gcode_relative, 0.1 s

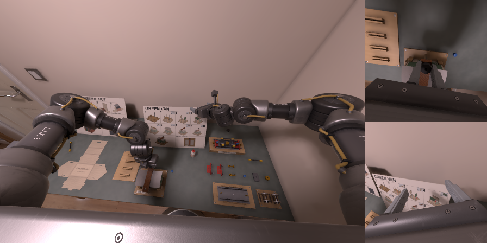R 645 -74 329, 78 36 -50, 42 -91 0, 94. L 378 195 114, 0 0 -100, -15 -99 0, 25. Base. Camera 129 3 806, 64 3 -76, 4 -100 0

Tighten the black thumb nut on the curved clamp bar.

T2 G91 G1 X-0.1 Y0.7 Z0.0 A-0.1 B-0.1 C-12.9 S0.0
